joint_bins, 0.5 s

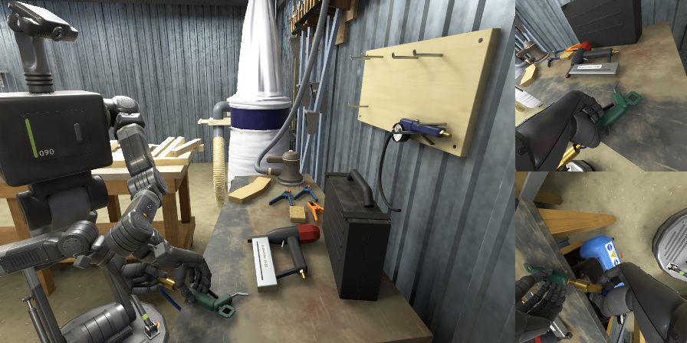R joints 22 17 -49 102 -155 58 -15, 458 60 15, 50 85 -16, 11 -24 -96, 0, tips 26 42 122, 24 65 126, 5 45 118, -10 43 56, -21 41 51. L joints 52 -11 -40 50 -15 -105 120, 586 70 24, 23 -2 -97, -8 -100 0, 18, tips 18 -36 124, 20 -71 125, 3 -67 124, -13 -63 121, -28 -66 109. Torso joints 309. Camera 1042 -242 522, -61 72 -33, 76 64 0

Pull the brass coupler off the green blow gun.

126 129 128 131 127 128 129 0 128 129 127 128 127 128 129 128 130 128 128 128 128 128 128 128 128 128 129 128 128 128 9 128 128 128 128 128 128 128 128 128 128 128 128 128 128 128 128
